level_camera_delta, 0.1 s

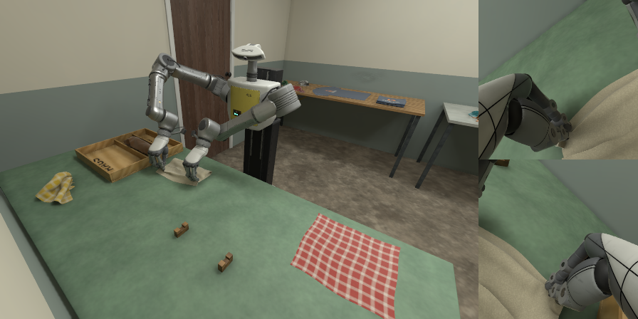R -358 558 886, -1 100 -2, -37 -2 -93, 0, tips 18 49 133, 26 54 136, 6 46 132, -12 51 132. L -193 557 805, -1 100 -1, 50 1 87, 0, tips 18 -46 134, 26 -52 135, 9 -54 137, -12 -51 131. Base. Camera 1410, 1 50 87, 100 -3 0

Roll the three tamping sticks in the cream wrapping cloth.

R502496504499500500500t503526487i493480491m500497498r500500500 L502495504498500501500t504470485i493518491m497511494 B500500500
